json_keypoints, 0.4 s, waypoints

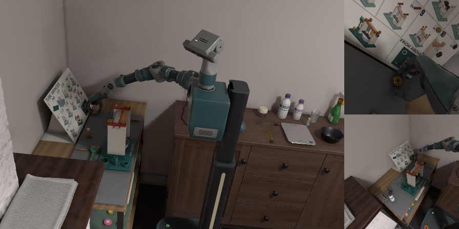R 663 -473 37, 1 0 -100, 100 -5 1, 35, tips 15 22 124, 24 71 125, 6 72 125, -10 41 66, -21 39 60. Base. Camera 206 1353 1194, -1 -85 -52, -99 -5 10
{"arm": {"points": [661.9, -473.3, 157.3, 635.8, -471.9, 37.0, 690.8, -474.6, 37.6], "thumb": [15.1, 21.6, 124.0], "index": [24.0, 71.5, 125.3], "middle": [6.1, 71.9, 125.3], "ring": [-9.8, 40.7, 66.1], "little": [-21.3, 38.9, 59.8]}, "base": [0.0, 0.0, 0.000]}

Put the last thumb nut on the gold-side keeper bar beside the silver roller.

{"arm": {"points": [661.3, -472.8, 148.6, 635.8, -471.6, 28.2, 689.9, -474.3, 28.9], "thumb": [15.1, 22.5, 124.0], "index": [24.0, 70.0, 125.3], "middle": [6.1, 70.4, 125.3], "ring": [-9.9, 40.6, 66.2], "little": [-20.9, 38.6, 60.1]}}
